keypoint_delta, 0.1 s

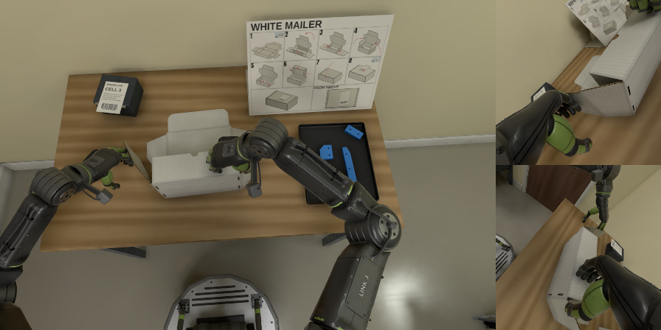R -39 764 278, 13 99 6, -98 12 12, 55, tips 15 12 125, 20 82 125, 4 82 125, -12 82 121, -28 84 109. L -352 831 289, 5 100 1, -35 3 -94, 56, tips 15 -11 125, 21 -82 126, 4 -82 125, -13 -83 122, -27 -84 109. Base. Camera 938, 0 93 36, 100 0 0

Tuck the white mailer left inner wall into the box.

R497514501515496496502503497t500499500i503514500m500500500r500501500l500500500 L532500527498500495515500497t500501500i500499500m500500500r500499500 B500500500
